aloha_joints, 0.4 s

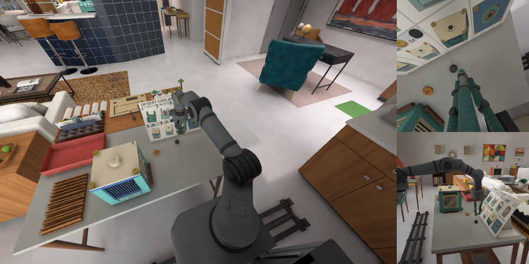R joints 36 -45 71 46 -17 71 -26, 700 -2 110, 4 5 -100, 24 -97 -4, 25. Torso joints 821. Base. Camera 14 139 873, 62 -25 -74, -37 -93 0
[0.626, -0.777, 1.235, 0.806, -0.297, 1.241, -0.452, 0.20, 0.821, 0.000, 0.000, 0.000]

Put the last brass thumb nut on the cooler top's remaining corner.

[0.606, -0.879, 1.145, 0.852, -0.328, 1.304, -0.869, 0.00, 0.822, 0.000, 0.000, 0.000]
